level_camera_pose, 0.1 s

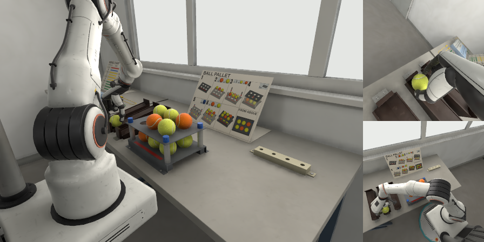R -365 370 1024, 0 100 0, -88 0 47, 38, tips 21 25 177, 21 108 178, 9 61 105, -14 57 93, -30 56 84. Base. Camera 436, -2 37 93, 100 4 0
R409592506500600500412500547038t500500500i500500500m500500500r500500500l500500500 B500500500

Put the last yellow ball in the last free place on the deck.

R409592506500600500412500547021t500508499i501493499m500499495r500500496l501501496
